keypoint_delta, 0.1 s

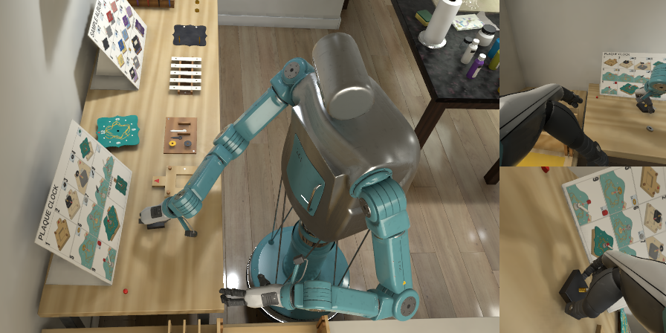R -201 1316 773, -7 91 41, -99 0 -17, 34, tips 15 11 125, 15 77 125, 6 44 70. L 78 1183 502, -42 71 57, 87 12 48, 96, tips 15 12 123, 21 -106 124, 4 -106 125. Base. Camera 1333, 7 79 61, 100 -8 0

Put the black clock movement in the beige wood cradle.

R500500500485500497515500502t501514499i501486498m500500498 B500500500
